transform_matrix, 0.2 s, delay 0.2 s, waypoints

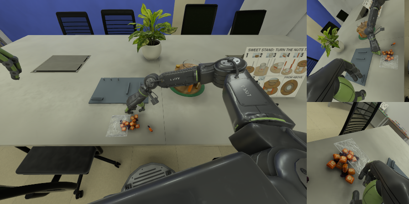R 445 -13 9, -1 0 -100, -3 100 0, 17, tips 17 24 106, 17 70 108, 7 44 74, -10 40 66, -21 39 59. L 425 313 339, 0 0 -100, -48 88 0, 29, tips 15 -25 125, 24 -68 125, 7 -69 125, -10 -40 66, -21 -39 59. Base. Head -16 50. Camera 96 -19 511, 61 -17 -77, -27 -96 0
right matrix: -1.000 -0.027 -0.007 0.445 -0.027 1.000 0.000 -0.013 0.007 0.000 -1.000 0.009; gripper: 0.017; thumb: 0.017 0.024 0.106; index: 0.017 0.070 0.108; middle: 0.007 0.044 0.074; ring: -0.010 0.040 0.066; little: -0.021 0.039 0.059
left matrix: -0.877 -0.480 0.001 0.425 -0.480 0.877 0.002 0.313 -0.002 0.002 -1.000 0.339; gripper: 0.029; thumb: 0.015 -0.025 0.125; index: 0.024 -0.068 0.125; middle: 0.007 -0.069 0.125; ring: -0.010 -0.040 0.066; little: -0.021 -0.039 0.059
base: 0.000 0.000 0.000
head: -0.272 0.879

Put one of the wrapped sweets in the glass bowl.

right matrix: -0.999 -0.042 -0.007 0.445 -0.042 0.999 -0.003 -0.013 0.007 -0.003 -1.000 -0.002; index: 0.017 0.068 0.107; middle: 0.007 0.043 0.075; little: -0.021 0.039 0.060
left matrix: -0.873 -0.487 0.004 0.425 -0.487 0.873 0.005 0.313 -0.006 0.003 -1.000 0.339; thumb: 0.016 -0.025 0.124; ring: -0.010 -0.039 0.065; little: -0.021 -0.039 0.058
head: -0.264 0.879
